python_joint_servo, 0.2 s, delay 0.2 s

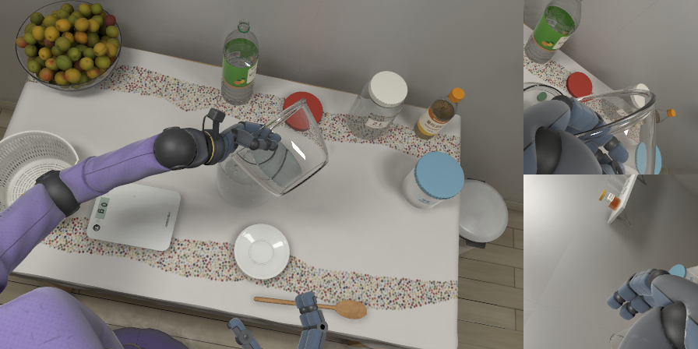R joints 81 30 -44 139 -140 80 -18, 405 -26 1420, 29 95 8, 92 -25 -31, 83, tips 17 -11 104, 26 92 107, 7 92 107. L joints 43 30 -20 105 32 -73 135, 627 236 1183, 69 -71 -16, -46 -60 65, 0, tips 18 -39 102, 26 -54 107, 7 -54 107. Torso joints 438. Camera 307 -28 2046, 29 24 -93, 81 -57 10
right.servo_j([1.409, 0.526, -0.770, 2.419, -2.445, 1.402, -0.320])
right.gripper.move(0.083)
right.move_thumb(0.017, -0.011, 0.104)
right.move_index(0.026, 0.092, 0.107)
right.move_middle(0.007, 0.092, 0.107)
left.servo_j([0.751, 0.529, -0.350, 1.835, 0.559, -1.266, 2.354])
left.gripper.move(0.000)
left.move_thumb(0.018, -0.039, 0.102)
left.move_index(0.026, -0.054, 0.107)
left.move_middle(0.007, -0.054, 0.107)
torso.move(0.438)

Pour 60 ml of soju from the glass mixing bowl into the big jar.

right.servo_j([1.408, 0.527, -0.769, 2.420, -2.445, 1.403, -0.319])
left.servo_j([0.747, 0.531, -0.347, 1.839, 0.556, -1.253, 2.352])
left.move_thumb(0.022, -0.058, 0.090)
left.move_index(0.026, -0.032, 0.093)
left.move_middle(0.007, -0.048, 0.105)
